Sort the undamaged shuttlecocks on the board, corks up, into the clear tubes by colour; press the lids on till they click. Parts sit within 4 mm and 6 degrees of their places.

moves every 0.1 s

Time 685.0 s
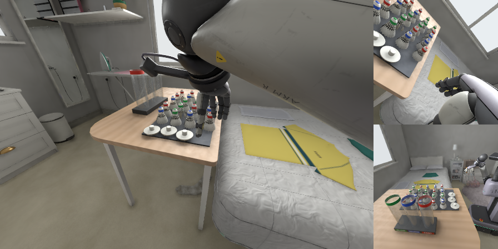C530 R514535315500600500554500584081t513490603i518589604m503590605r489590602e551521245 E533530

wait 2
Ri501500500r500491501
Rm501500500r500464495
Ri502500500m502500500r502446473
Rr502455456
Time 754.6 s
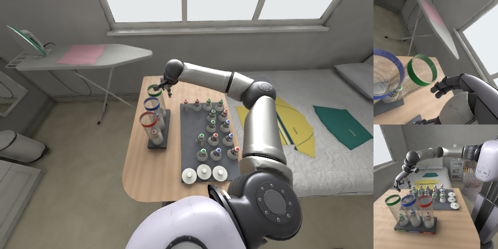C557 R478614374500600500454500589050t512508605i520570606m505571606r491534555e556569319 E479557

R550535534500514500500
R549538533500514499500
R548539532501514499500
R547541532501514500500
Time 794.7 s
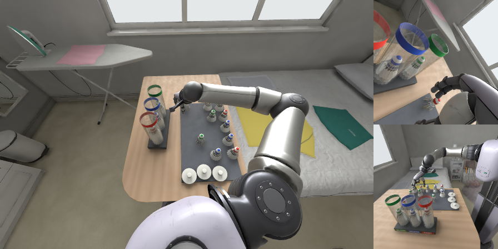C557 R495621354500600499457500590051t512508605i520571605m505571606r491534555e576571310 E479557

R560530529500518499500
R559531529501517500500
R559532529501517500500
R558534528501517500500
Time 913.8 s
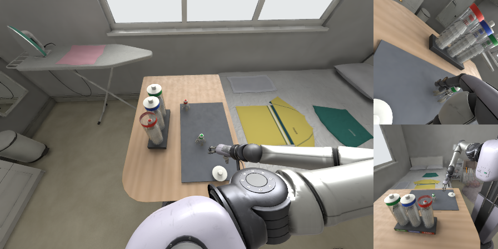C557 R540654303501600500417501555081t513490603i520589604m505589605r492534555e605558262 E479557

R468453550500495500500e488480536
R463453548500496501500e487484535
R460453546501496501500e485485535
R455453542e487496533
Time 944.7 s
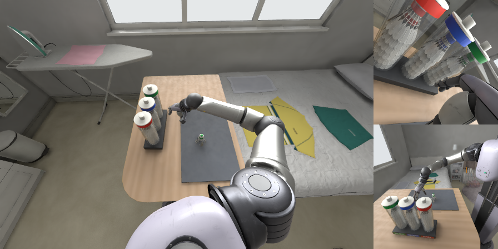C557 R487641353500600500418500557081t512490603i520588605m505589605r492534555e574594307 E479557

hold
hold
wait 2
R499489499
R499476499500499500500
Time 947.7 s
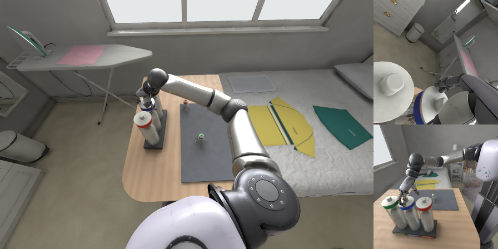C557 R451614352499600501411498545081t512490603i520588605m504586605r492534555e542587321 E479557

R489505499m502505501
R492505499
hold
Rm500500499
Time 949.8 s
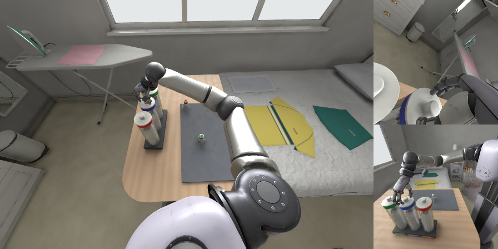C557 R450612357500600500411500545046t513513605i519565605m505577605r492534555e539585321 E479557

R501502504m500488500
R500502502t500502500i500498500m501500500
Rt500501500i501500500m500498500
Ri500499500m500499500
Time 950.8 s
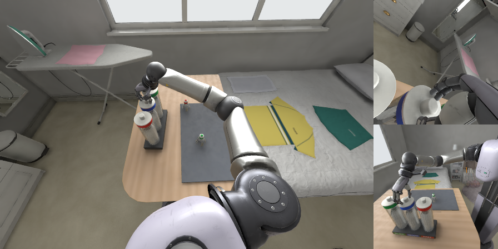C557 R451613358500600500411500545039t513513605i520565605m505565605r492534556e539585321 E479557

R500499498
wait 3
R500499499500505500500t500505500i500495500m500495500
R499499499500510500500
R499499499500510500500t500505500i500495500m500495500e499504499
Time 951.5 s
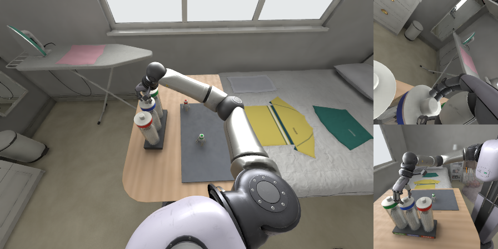C557 R451613358500600500412500548033t513516605i520562605m505562605r492534556e539585321 E479557

R499500498t500505500i500495500m500495500
Rt500504500i500495500m500495500
Rt500504500i500495500m500495500
R500500499t500505500i500495500m500495500
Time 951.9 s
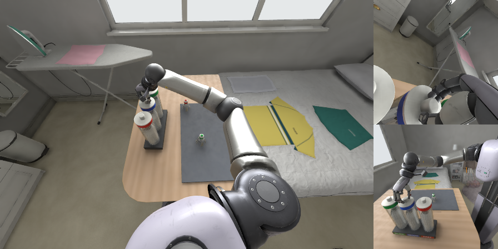C557 R451613358500600500415500553023t513521605i520556605m505556605r492534556e539586321 E479557

Rt500505500i500495500m500495500
R500501499t500500499i500495500m500497500
Rt500504499i500498499m500498499
R500503499t501512496i499495498m500495497r500500498
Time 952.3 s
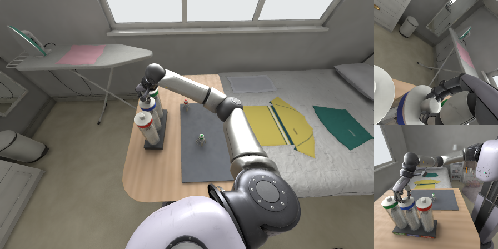C557 R451613358500600500415500553019t513522604i520553606m505554606r492534556e539586321 E479557

R500504499t502520494i499492497m500492496
R498504499500500498500t502521493i498491497m500491496r500500497
R496503499500500497500
R492502499500500495500r500500498
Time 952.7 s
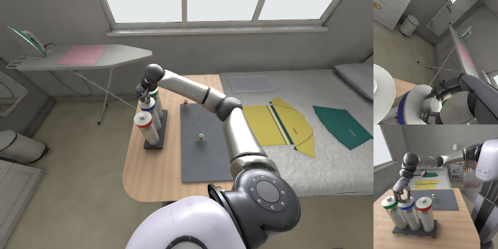C557 R450614358501600500415501553017t513523604i520552605m506553605r492534553e538586321 E479557

R488501499500500494500r500500498
R484501499500500493500r500500498
R482501499500500493500
R485501499r500500498
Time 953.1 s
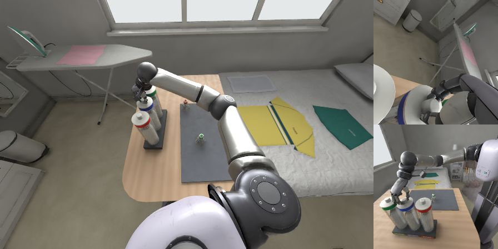C557 R447613358508600500416507553017t512523604i519551605m506553604r492534551e532583321 E479557

hold
hold
Rr500501498
hold
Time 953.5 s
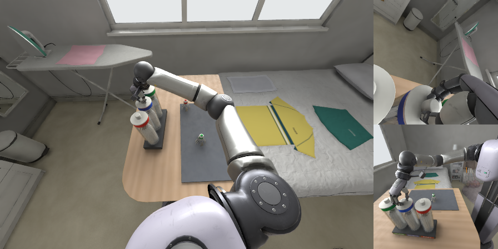C557 R446613358509600500416508553017t512523604i519551605m506553604r492534549e530582321 E479557

hold
R493502499500500498500
R489502499500500496500r500501499
R484502499499500494500
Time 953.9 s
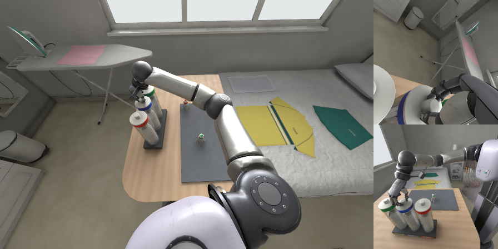C557 R444613358511599500416510553017t512523604i519551605m506553604r492535548e528582321 E479557

R481501499499500493500
R481502499500499493500
R483502499500499494500
R488502499
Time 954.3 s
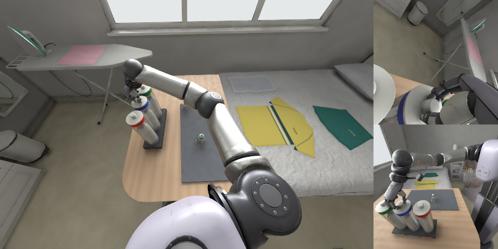C557 R440613358518598500417515553017t512523604i519551605m506553604r492536547e521579320 E479557

hold
R496502499500500499500
hold
hold
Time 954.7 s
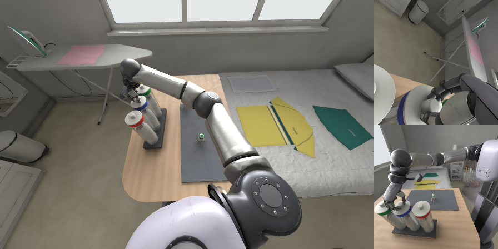C557 R439613358519598500417516553017t512523604i519551605m506553604r492536547e518578320 E479557

R502502499500500501500
R507503499500500503500
R514503499500500506500
R518504499500500508500
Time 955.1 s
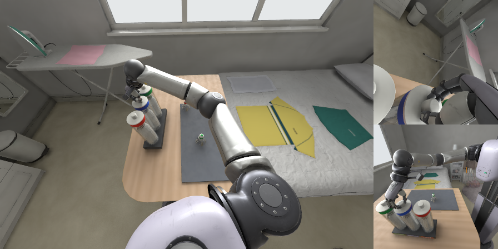C557 R442613359515599500416513553017t512523604i519551605m506553604r492536547e522579321 E479557

R519504499500500508500
R518505499500500508500
R516505499500500508500
R513505499500500508500
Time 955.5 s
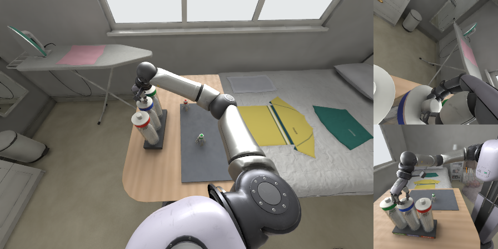C557 R448613359506600500416505553017t512522604i519551605m506552604r492536547e532583322 E479557

R510504499500500507500t504521493i500494498m499493498r500501500
R507504499e515510498
R504503499500499503500
R501502499
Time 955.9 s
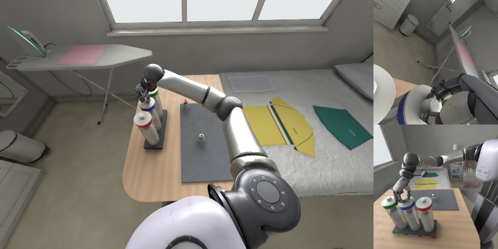C557 R450614358501600500415501553016t513523604i520552605m505553605r492537547e538585321 E479557

hold
hold
hold
R499500499t502515496i499494499m500494498
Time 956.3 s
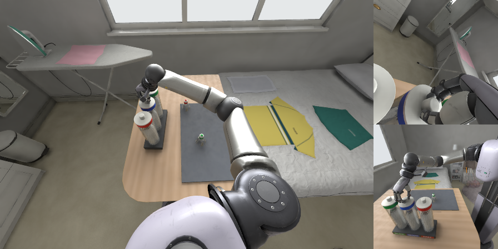C557 R451613358500600500415500553016t513524604i521552605m505553605r492537547e539586321 E479557

R499499499t500505499i499498499m500498499
R499498499t500499500i500501500m500501500
R499497499t500498500i500502500m500502500
R500493499t500497500i500503500m500503500
R500489498t500496500i500504500m500504500
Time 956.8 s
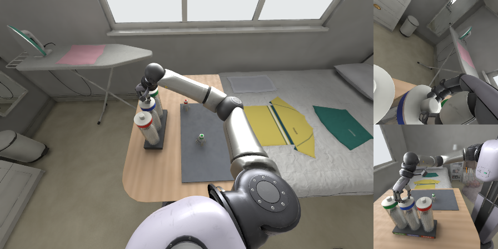C557 R451612358501600500415500553022t513521604i521555605m505556605r492537547e539585321 E479557

R501481498t500488500i500512500m500512500r500498503
R505475495t500481500i500520500m500519500r500498505
R517475487t500484500m500517500r500498506
R532480477r500499505e534498497
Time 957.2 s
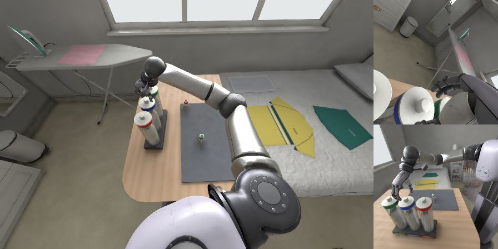C557 R454606356500600500415500553057t513504605i521574605m505574605r492534552e541582321 E479557

R544495468500499500500t500497500r500499504
R551510463
R552522462500498500500
R551530462
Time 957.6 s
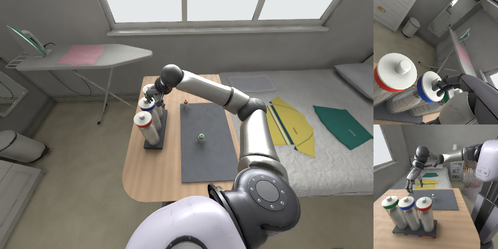C557 R469608346500600501415500552061t513502605i521576605m505576605r492533555e557584318 E479557

R550535463499498500500e559511471
R548539464i499501500e557510467
R547542466499498500500
R544544467
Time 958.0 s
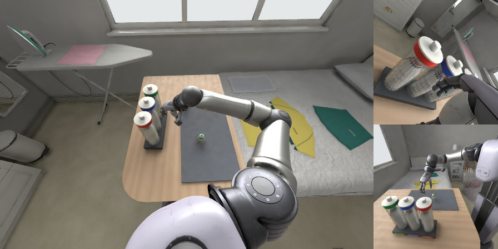C557 R482619337499600500414499551061t513502605i520576605m505576605r492533555e575587309 E479557

R540545470500498499500
R534544474
R525539481
R516532487
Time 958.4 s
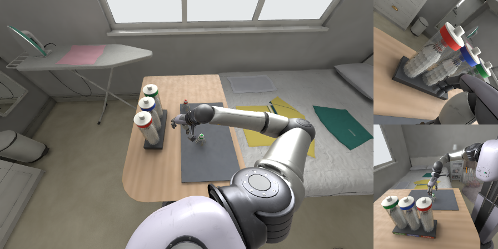C557 R495634328500600501413500549061t513502605i520576605m505576605r492533555e587586299 E479557

R508520493
hold
hold
R499501499
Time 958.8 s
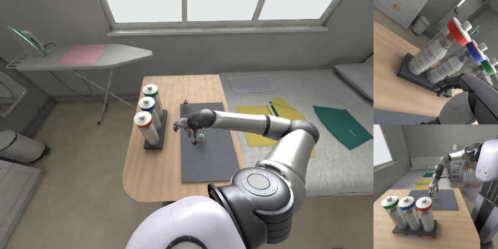C557 R496638327500600500413500549061t513502605i520576605m505576605r492533555e588586297 E479557

hold
R499500500
R498500499
R492503495500502500500
R485507489500504500500
R473513480500507500500e481526510
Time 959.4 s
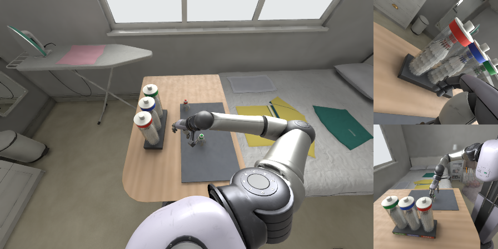C557 R494639325500600500414500551061t513502605i520576605m505576605r492533555e587587298 E479557

R465518473500510500500
R460520470500512500500
R460519470500512500500
R466516475500510500500
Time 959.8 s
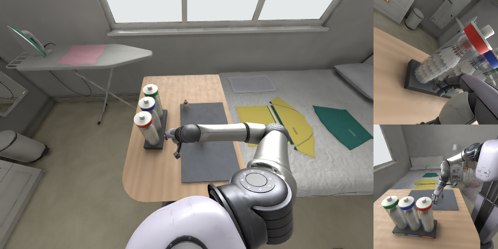C557 R482646316501600500421501561061t513502605i520576605m505576605r492533555e578598302 E479557

R474512480500508500500
R484507488
R492503493
hold
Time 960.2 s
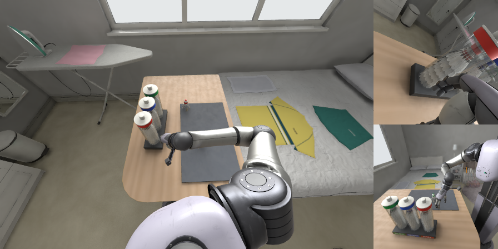C557 R477648312500600500424500565061t513502605i520576605m505576605r492533555e571604304 E479557

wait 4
R499500500
hold
hold
R499500500
hold
hold
R503491505500501500500t500508500i500491500m500492500e504498499
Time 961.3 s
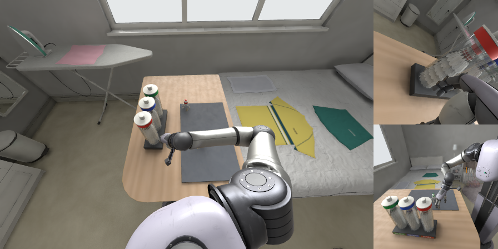C557 R477648313500600500424500565061t513502605i520576605m505576605r492533555e570605304 E479557

R506481512t500503500i500498500m500499500
R509467523500502500500t500509500i500495500m500496499r500500499
R509456532500503500500t500504500i500495500m501495500r500501500
R507449541500504500500m501495500e503475511
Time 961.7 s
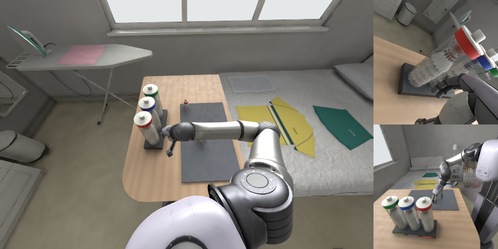C557 R480638320500600500426500567047t513510605i520569605m505570605r492534555e573600305 E479557

R502446546500504500500t500504500i500495500m500495500r500500501
R497447550500504500500t500504500i500498500m500498500
R491449552500504500500t500512499i500495500m500495499r500500498
R486452554501504500500t500502500i500498500m500498500r500500499e474484520
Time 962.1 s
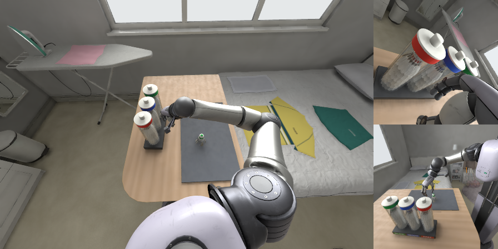C557 R479622336500600499429501570035t513517604i520564605m505565605r492534555e570593310 E479557

R482455556501504500500t500499500i501500500m500499500r500500501e468488520
R477459557501505500500i500502500r500500501
R473463558500505500500
R469468558500505500500
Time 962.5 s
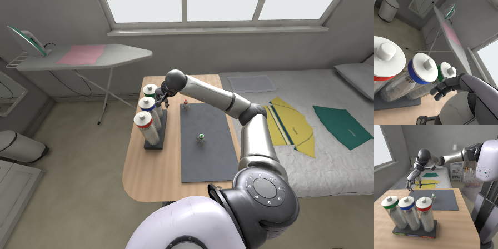C557 R472610354500600499433501574039t513514605i520565605m505565605r492534555e559589316 E479557

R465474558500505500500e446483517
R461482558501505500500e442484513
R457491557501506500500e436484509
R457505551501507500500e436488504
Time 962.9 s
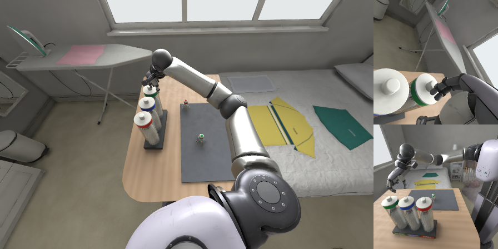C557 R460604372500600499437501577039t513514605i520565605m505565605r492534555e541583321 E479557

R460518543501507500500
R471525529502506500500
R482526517502505500500
R491519508
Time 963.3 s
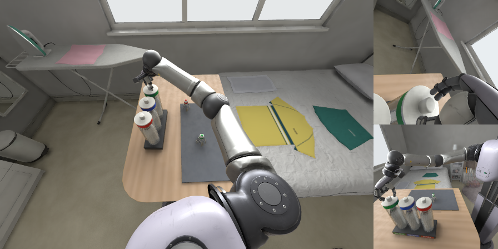C557 R452611382500600499442501581039t513514605i520565605m505565605r492534555e526581321 E479557

hold
hold
R499501499
hold
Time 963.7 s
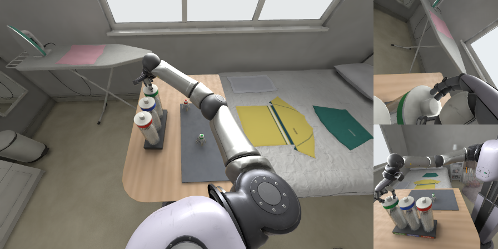C557 R451613382500600500442500582039t513514605i520565605m505565605r492534555e525582320 E479557

hold
hold
hold
R500499498
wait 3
R500499498t500506500i500495500m500495500
hold
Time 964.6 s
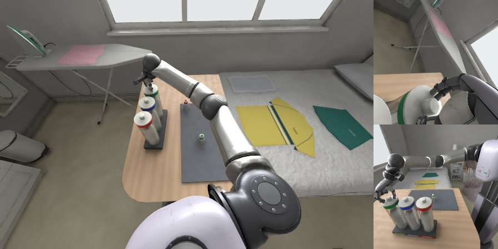C557 R451613382500600500442500582035t513516605i520563605m505563605r492534555e525582320 E479557

hold
Rt500505500i500495500m500495500
Rt500504500i500495500m500496500
Rt500504500m500496500
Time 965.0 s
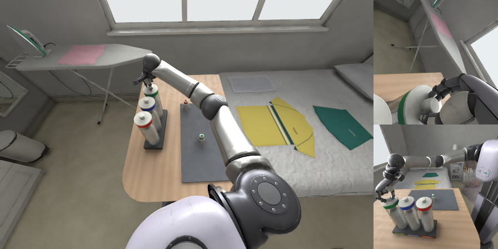C557 R451613382500600500442500582023t513521605i520557605m505557605r492534555e525582320 E479557

Rt500505500i500495500m500495500
Rt500502500i500495500
Rt499500500i500495500m500495500
Rt500503499i500499500m500499500
Rt501516495i499495498m500494497r500500499
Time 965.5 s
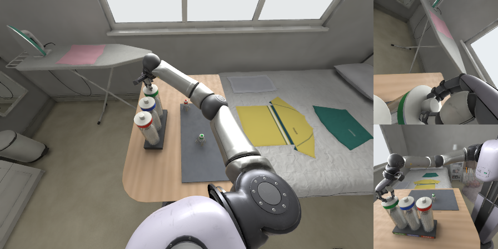C557 R451613382500600500443500582019t513522605i520554606m505554606r492534555e525582320 E479557

Rt503528489i499489496m499489495r500500497
R500497498t504535484i498485494m499485493
R500494499t503533485m499485493
R499491499i497485494r500500498
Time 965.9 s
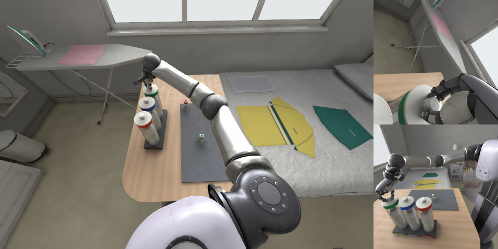C557 R451613382500600500442500582016t513525604i520553605m505554605r492534553e525582320 E479557

R499489499m499484492r500500498
R500486499r500500498
R500484499r500500498
R500487498
